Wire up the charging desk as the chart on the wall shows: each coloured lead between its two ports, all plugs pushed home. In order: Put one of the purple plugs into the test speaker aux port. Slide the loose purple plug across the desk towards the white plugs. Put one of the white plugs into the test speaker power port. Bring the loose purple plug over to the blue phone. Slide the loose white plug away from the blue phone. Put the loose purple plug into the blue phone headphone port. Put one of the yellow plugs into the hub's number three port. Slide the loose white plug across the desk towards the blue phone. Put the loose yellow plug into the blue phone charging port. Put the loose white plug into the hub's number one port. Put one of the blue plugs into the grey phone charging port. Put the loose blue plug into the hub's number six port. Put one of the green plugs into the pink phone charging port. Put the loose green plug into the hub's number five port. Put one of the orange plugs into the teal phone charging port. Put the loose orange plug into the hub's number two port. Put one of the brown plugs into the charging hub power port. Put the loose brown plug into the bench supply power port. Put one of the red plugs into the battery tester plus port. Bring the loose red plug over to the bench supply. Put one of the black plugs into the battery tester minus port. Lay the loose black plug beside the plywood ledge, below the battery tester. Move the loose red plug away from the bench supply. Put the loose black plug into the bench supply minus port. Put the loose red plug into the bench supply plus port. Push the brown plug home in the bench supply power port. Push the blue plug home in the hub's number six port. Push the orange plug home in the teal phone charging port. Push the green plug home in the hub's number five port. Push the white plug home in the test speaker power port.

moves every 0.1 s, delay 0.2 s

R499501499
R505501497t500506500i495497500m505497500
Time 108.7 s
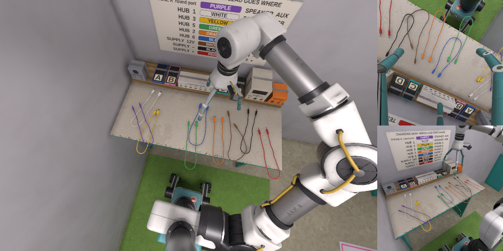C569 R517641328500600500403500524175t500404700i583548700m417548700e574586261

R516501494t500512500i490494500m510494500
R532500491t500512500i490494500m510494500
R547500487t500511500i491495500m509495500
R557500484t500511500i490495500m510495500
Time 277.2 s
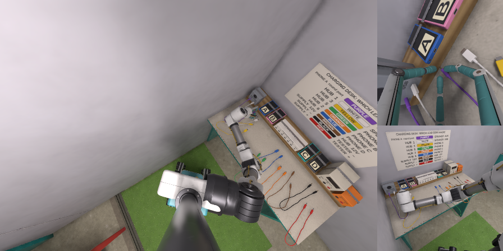C569 R623782390568563537445578469019t500484699i514508699m486508700e581736272

R498509500
R499511499
R499509499t500502500i498499500m503499500
R499507499t500504500i496497500m505497500
R499505499t500504500i496498500
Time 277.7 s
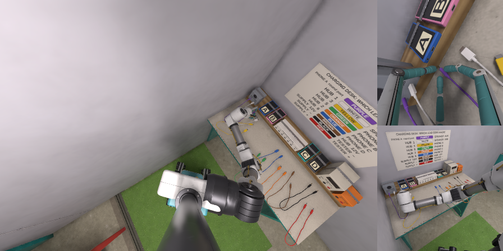C569 R623784390567563538444577470019t500484699i514508699m486508700e581736272

R499505500t500504500i496499500m504498500
R499504500t500500501i499501500m502500500
R499504500t500503499i495499499m506499498
hold
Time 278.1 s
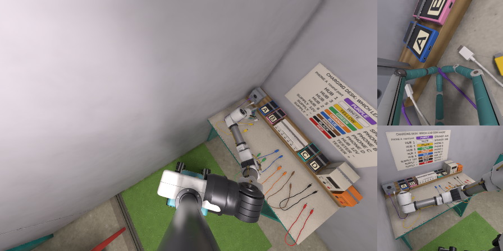C569 R623786390567563538444577470008t500489699i510503699m491503699e580737272

Rt500504499i494500499m506499499
R500503499m506500499
hold
Ri494501499
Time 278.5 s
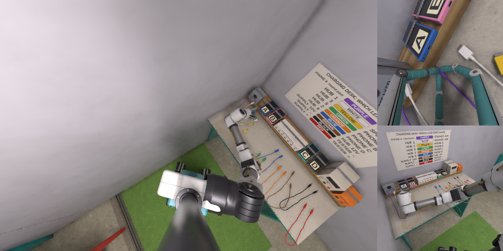C569 R623786390567563538444577470004t500492699i510501699m492501699e581737273

hold
Rt500501499
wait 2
R500498499m505501499
R500494499i495502499
R499490499t500500501m504501499
R498488499t500499501i496500499
R497491499t500499500i496500499
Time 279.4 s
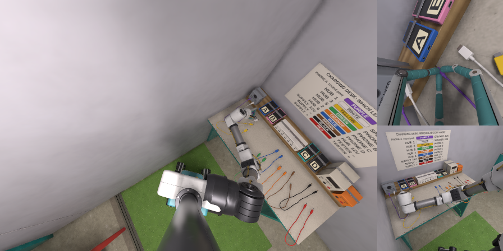C569 R623785390567564538444577469004t500493698i509503699m492503699e581736272

hold
hold
hold
hold
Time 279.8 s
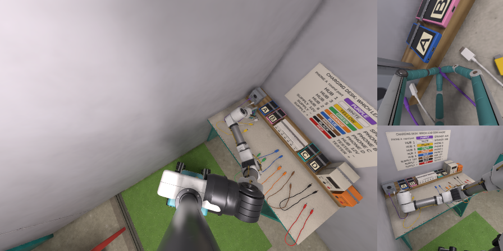C569 R622783390567563538444577470005t500492698i509503699m492503699e581736272

R499499499499500500500
hold
hold
hold
R498497499
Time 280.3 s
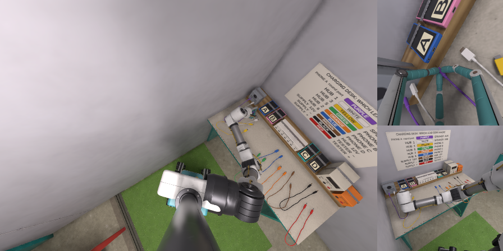C569 R622783389567564537444577469005t500492698i509503699m492503699e581736272

R497494498
R497490497
R498487495
R500484494
R502482493
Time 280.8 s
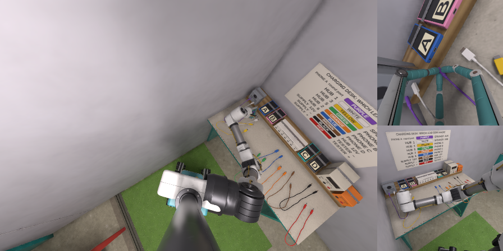C569 R622780389567564537444577469005t500492698i509503699m492503699e582736272

R503483493
R503484493
R502487494
R502490495
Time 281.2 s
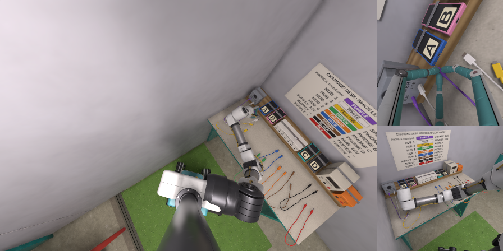C569 R623775387567564537444577469005t500492698i509504699m492503699e584736270

R501494497
hold
hold
hold
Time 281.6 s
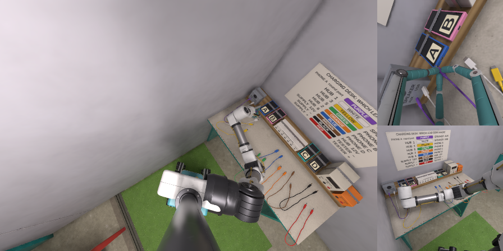C569 R624772386567564537444577469005t500492698i509504699m492503699e585735269

hold
hold
hold
hold
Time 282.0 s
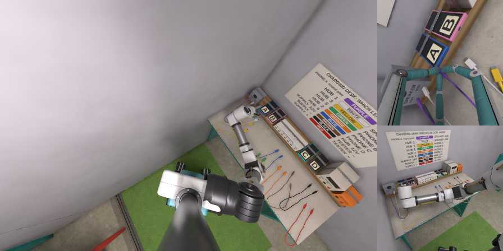C569 R624771386567564537444577469005t500492698i509504699m492503699e585735269

hold
R502500501
R505500502
R509500504t500498501i501501501m499501501
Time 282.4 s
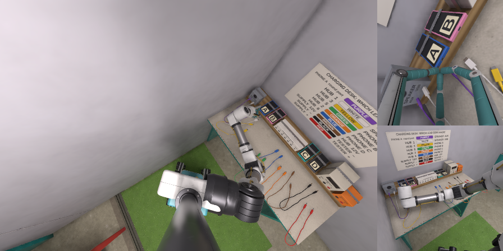C569 R624771386567564537444577469002t500492698i506504698m495503698e585735269

R511500506t500500501i498499500m502499500
R512500507
R512499507i500500501m498501501
R511499506
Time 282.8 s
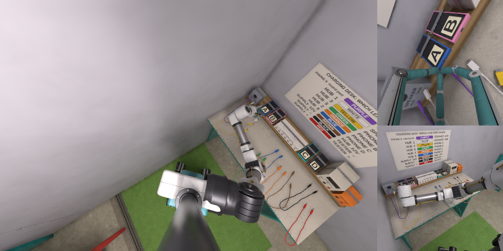C569 R627772387567564537444577469002t500491699i506503699m495503699e586734271

R509500504
R505501502499500502500
R502502501497500506500
R501500500494498511500
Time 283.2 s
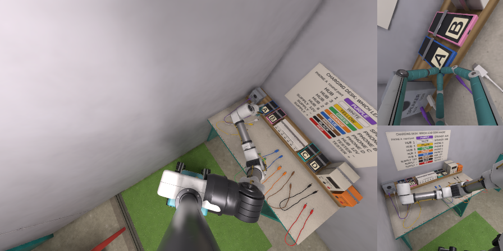C569 R631771390567564537444577469003t500491699i507504700m493504700e587733272

R502498501492496515500
R503497501490495518500
R503497501489494518500
R502498501492495513500m500501500
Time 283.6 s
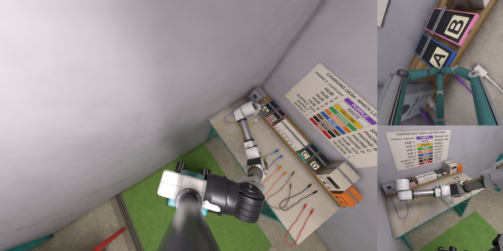C569 R631772390558574534436567462003t500491699i507503700m493504700e589730275

R500499500i501501500
R499500499498499503500
hold
hold
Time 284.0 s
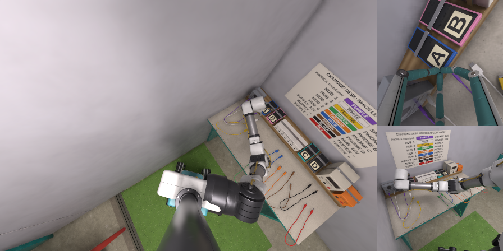C569 R631772390545584530430554454003t500491699i507503700m493503699e590727278

Ri501502500
R494498497501501499500
R485496493501502498500
R472498487503504496500
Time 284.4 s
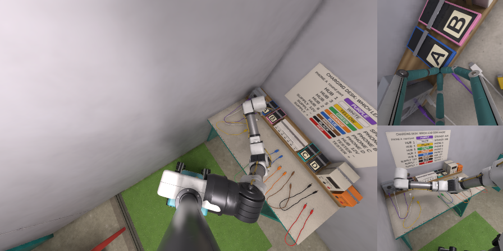C569 R631772390545585529429553454003t500491699i507504699m493504700e590727279

R458504482504507492500i500499500
R456518482505509490500
R466534488506509489500i499499500
R481541494505508491500
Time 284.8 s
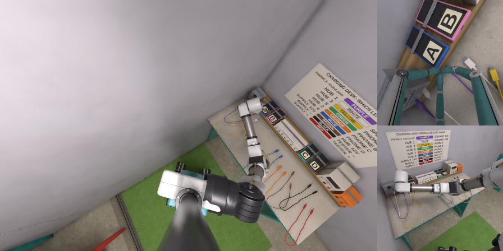C569 R622772386551581529430559459004t500491699i508504699m493504700e586732274

R492539498
R496527498
R495515497
R492506494
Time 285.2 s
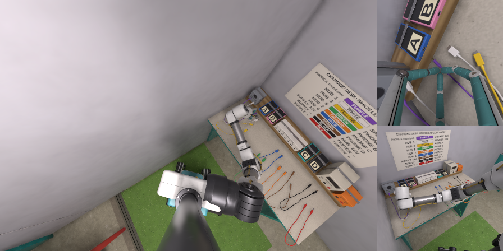C569 R617784383560575529433567468004t500491699i507504699m493504700e580736272

R488502492
R486502491i501502500
R485501491
R486501491m500503500
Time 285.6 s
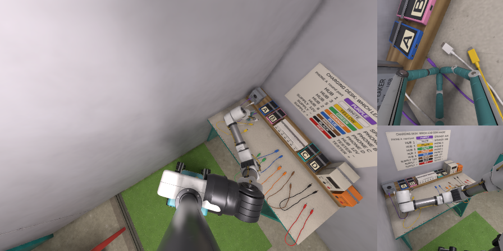C569 R614786382560574529433567468002t500491699i506502699m493502699e580738271

R488501492i501503501
R491498494m500504500e496503496
R494493496i501503501m499504501
R497487498500502501500t500494500i507507501m493507501
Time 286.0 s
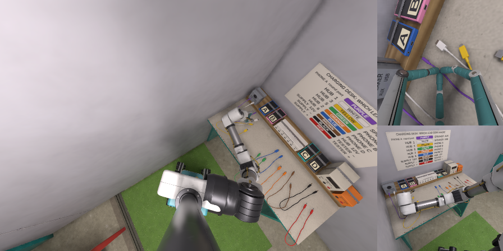C569 R610786379560574529433567468002t500491699i507503699m493503699e579739269

R499483500501505502500t500488500i512507500m488507500
R499484501502509504500i509504500m491504500
R499487502502514507500m496501500
R499490501503518509500m499499500
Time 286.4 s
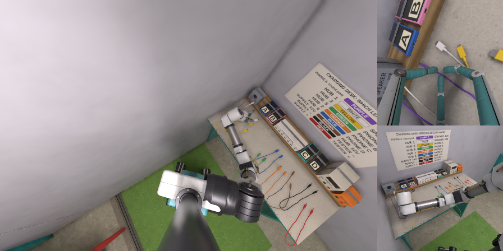C569 R610782379560575527431566471024t500482699i516510700m485511699e577739270

R501491501503520509500
R501493502503521509500
R502493502503521510500
R503493503504521510500
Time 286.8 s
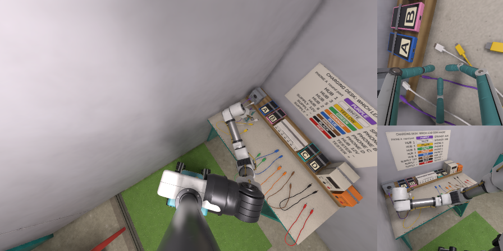C569 R610779379557580519421559488028t500480699i518510700m482510699e572738277

R504494503504521510500
R505495503504521510500
R505496503503521510500
R505497503503521510500
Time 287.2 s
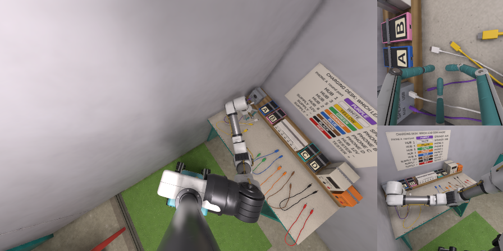C569 R611777379550586509414550510028t500480699i518510700m482510699e569735285

R505497504503520510500
R506498503504520510500
R507498503504521510500
R507498503504521509500
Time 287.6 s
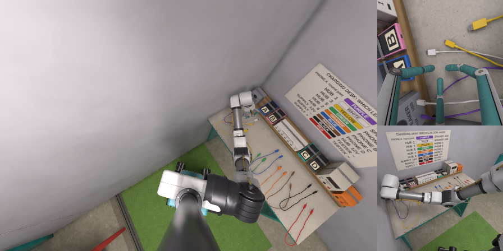C569 R612776380541591501414538533028t500480699i518510700m482510699e567730292

R506499503503521510500
R507499503503520510500
R507499503504521510500
R506499502504521510500
